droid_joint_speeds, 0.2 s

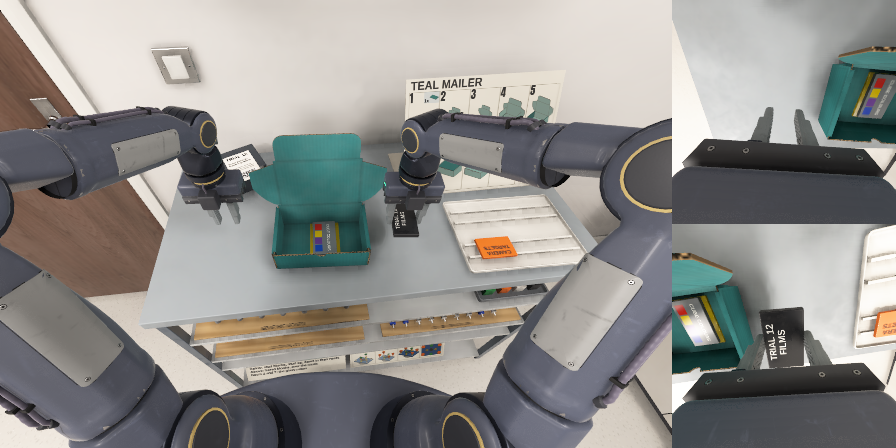R joints -3 30 14 94 -29 66 29, 477 -154 964, 0 0 -100, 1 -100 0, 54. L joints 2 22 7 96 -25 66 18, 465 238 979, 0 0 -100, 5 -100 0, 30. Torso joints 486. Base. Head 0 52. Camera 48 0 1493, 61 0 -79, 0 -100 0

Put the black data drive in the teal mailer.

[-0.48, 0.27, 0.05, -0.13, -0.03, 0.05, 0.47, 0.56, 0.00, 0.00, 0.00, 0.00, 0.00, 0.00, 0.00, 0.73, 0.000, 0.000, 0.000, 0.00, 0.00, 0.00]
